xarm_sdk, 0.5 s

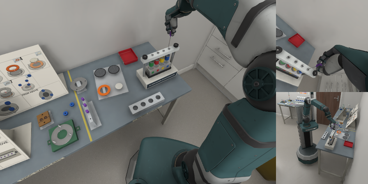R 588 173 1103, 8 -16 -98, 85 52 -1, 5, tips 15 36 124, 24 57 125, 6 56 125. Base. Camera 7 190 1462, 51 13 -85, 25 -97 0
arm.set_servo_cartesian([588.2, 173.3, 1102.8, -179.2, 10.3, 121.4])
arm.set_gripper_position(46)
arm.move_thumb(14.9, 36.4, 124.3)
arm.move_index(24.3, 56.9, 125.4)
arm.move_middle(6.4, 56.3, 125.3)
base.move(0.0, 0.0, 0.0)

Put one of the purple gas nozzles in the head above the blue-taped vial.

arm.set_servo_cartesian([607.5, 155.5, 1097.5, -179.8, 10.5, 119.6])
arm.set_gripper_position(0)
arm.move_thumb(15.8, 45.0, 121.4)
arm.move_index(23.0, 51.7, 123.6)
arm.move_middle(6.2, 52.0, 123.6)
